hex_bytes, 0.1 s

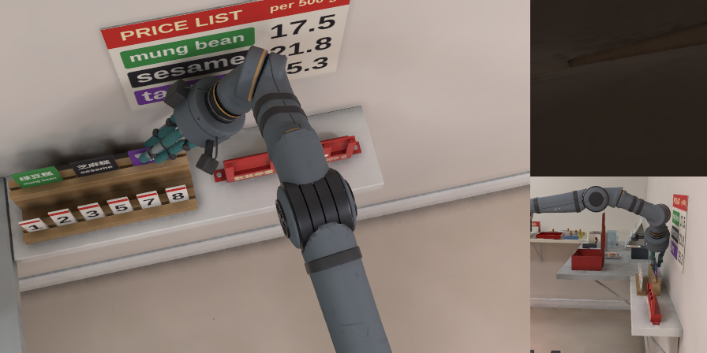R -187 1178 477, -63 77 -9, 53 52 67, 19. Base. Camera 1300, 1 94 34, 100 -1 0

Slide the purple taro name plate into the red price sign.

800800800800800800FFF800800800
